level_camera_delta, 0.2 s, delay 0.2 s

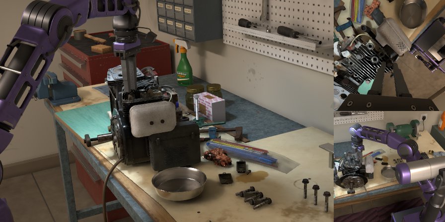R -136 410 1441, -1 100 -1, -51 -1 -86, 21. Camera 663, -2 32 95, 100 7 0

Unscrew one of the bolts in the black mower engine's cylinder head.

R500500500498609499500
